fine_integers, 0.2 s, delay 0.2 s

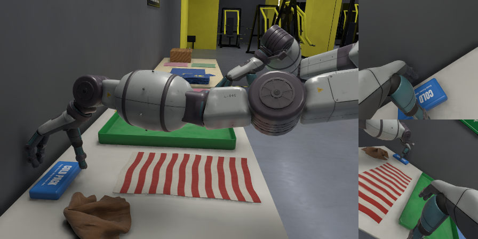R 561 -229 174, 0 0 -100, 100 1 0, 119, tips 21 -14 152, 30 130 154, 6 130 155. L 1092 73 63, 4 -1 -100, -100 -1 -4, 110, tips 21 7 153, 30 -123 155, 6 -123 154. Base. Camera 701 849 465, 6 -95 -32, -100 -7 2
56110,-22876,17418,22107,22290,43,11900,2127,-1358,15191,2995,12960,15360,573,13027,15451,109229,7337,6255,-22158,22040,-527,11033,2097,749,15349,2985,-12314,15467,562,-12335,15442,0,0,0

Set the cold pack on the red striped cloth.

56107,-22902,17393,22108,22292,39,11900,2125,-1353,15192,2996,12954,15362,572,13023,15453,109378,7637,4085,-22112,21988,-581,10996,2106,740,15353,2979,-12307,15469,567,-12357,15442,10,-6,4
